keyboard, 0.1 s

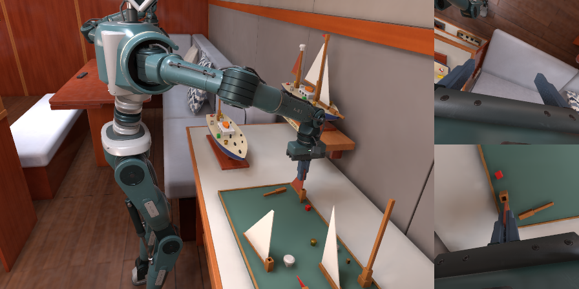R 290 529 849, 0 100 -1, -97 0 -23, 1. L -315 269 1591, 1 100 -1, -36 1 93, 110. Base. Camera 629, 1 44 90, 100 -2 0

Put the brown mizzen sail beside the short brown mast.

R> a3 r20 w5 x1
